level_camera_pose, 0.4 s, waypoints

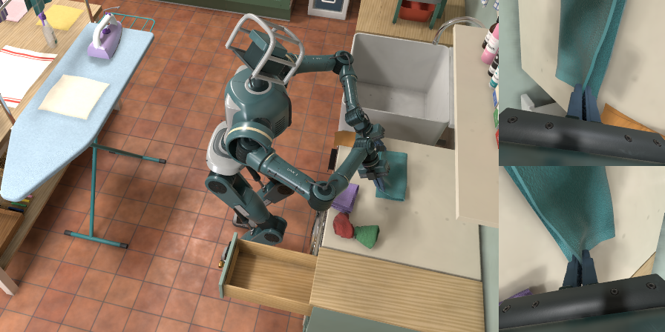R 528 1571 1116, 44 84 -33, 80 -53 -28, 4. L 568 1577 1323, 67 72 -18, -70 69 19, 3. Base. Camera 2458, 0 79 61, 100 0 0
R632893529544584467580447472004 L642894581567572482430569519003 B500500500

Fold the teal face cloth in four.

R632893529542583464580447471007 L641895581567572482431570519000
